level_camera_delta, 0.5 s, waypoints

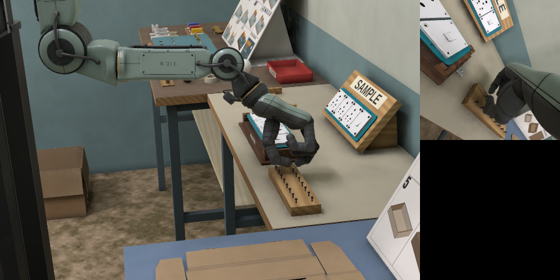R 153 585 1350, 6 90 -43, 99 0 14, 0, tips 22 44 129, 25 69 131, 8 52 90, -14 49 79. Base. Camera 619, -2 36 93, 100 4 0

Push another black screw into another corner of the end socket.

R501506500500500500501t500501500i499499500m500500500r500500499 B500500500
